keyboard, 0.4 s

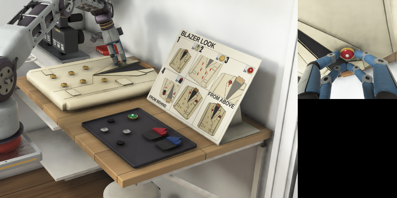R -105 678 1951, 34 94 2, -7 1 100, 32, tips 18 -23 146, 18 24 146, -18 4 147, -18 -8 146. Camera 744, 1 40 91, 100 -3 0

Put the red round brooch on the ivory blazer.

> z8 thumb 0 -10 2 index 0 13 2 middle 0 14 4 ring 0 -14 4
